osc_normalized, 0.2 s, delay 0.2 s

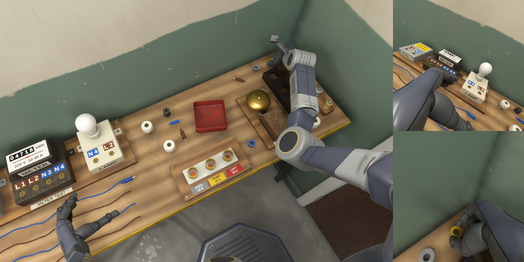R 671 -416 14, 41 23 -88, 50 -87 0, 10, tips 16 29 124, 15 64 125, 6 44 72, -10 40 63, -21 39 57. L 401 331 170, 56 -60 -57, -73 -69 0, 96, tips 15 12 123, 21 -106 124, 4 -106 125, -13 -107 122, -28 -104 102. Base. Camera 169 142 854, 39 -17 -90, -45 -89 -2

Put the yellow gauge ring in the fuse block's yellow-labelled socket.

[-0.012, 0.024, 0.083, 0.000, 0.000, 0.000, 1.00, 0.000, 0.000, 0.000, 0.000, 0.000, 0.000, 0.000, 0.001, -0.011, 0.001, 0.000, -0.011, -0.003, 0.000, -0.009, 0.000, 0.000, 0.000, 0.000, 0.000, 0.000, -1.00, 0.000, 0.000, 0.000, 0.000, 0.000, 0.000, 0.000, 0.000, 0.000, 0.000, 0.000, 0.000, 0.000, 0.000, 0.000, 0.000, 0.000, 0.000]
